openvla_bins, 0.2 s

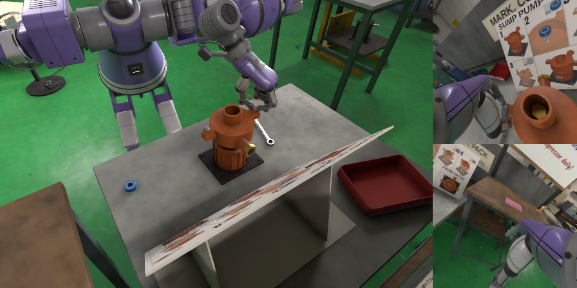R -562 -14 495, 2 70 71, 36 66 -66, 96, tips 15 -12 123, 21 106 124, 4 106 125, -13 107 122. L 97 -85 655, 0 71 71, -92 -27 28, 2, tips 17 -34 106, 18 -58 108, 6 -44 65, -10 -41 58. Base. Camera 550, -2 -70 -71

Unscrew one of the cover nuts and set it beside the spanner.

128 128 128 128 128 128 255 128 128 128 128 128 128 128 128 128 128 128 128 127 128 128 128 69 67 0 128 129 128 128 127 128 128 127 127 128 127 127 128 128 128
